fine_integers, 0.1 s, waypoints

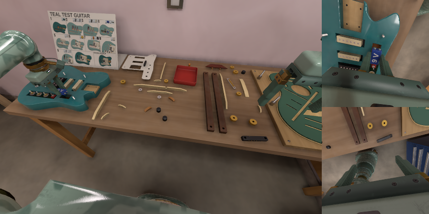R 393 -265 1120, 0 0 -100, 0 -100 0, 110. L 479 549 948, 1 1 -100, -100 -1 -1, 25. Base. Head 10 52. Camera 143 13 1360, 61 11 -79, 17 -98 0
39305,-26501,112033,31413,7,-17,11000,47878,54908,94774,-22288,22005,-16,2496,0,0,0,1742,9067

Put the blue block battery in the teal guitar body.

39277,-26516,112077,31414,5,-9,11000,47880,54900,94032,-22292,22007,-28,0,-7,7,-3,1725,9079
